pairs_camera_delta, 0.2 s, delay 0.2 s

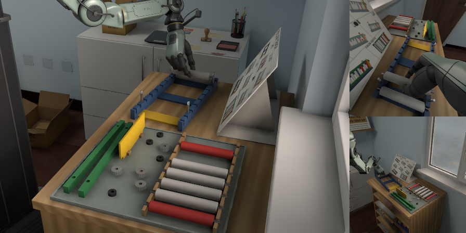R 62 -181 1509, 44 77 47, -39 63 -67, 10, tips 19 36 148, 21 76 150, 9 54 75, -13 51 67. Base. Camera 668, 4 -87 -49

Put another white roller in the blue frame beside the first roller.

position x=-1 y=+12 z=+7 rotation rx=+0.7 ry=-0.2 rz=-0.1 grip=-10 thumb thumb_x=+2 thumb_y=+14 thumb_z=-4 index index_x=+2 index_y=-14 index_z=-4 middle middle_x=+0 middle_y=+0 middle_z=+1 ring ring_x=+0 ring_y=+0 ring_z=+0
